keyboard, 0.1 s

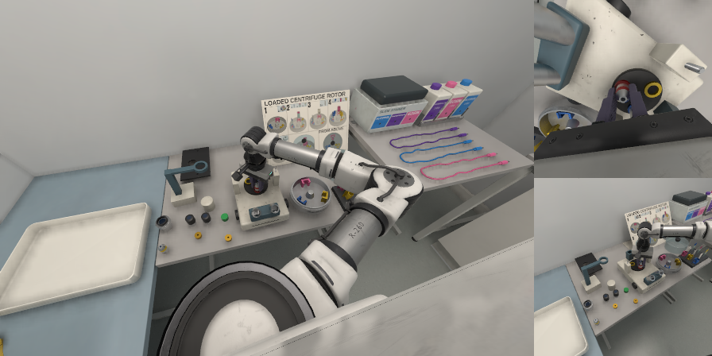R -37 577 437, 0 100 1, -87 0 49, 22. Base. Head -17 50. Camera 1447, 0 77 64, 100 0 0

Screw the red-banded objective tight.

> e12 x22
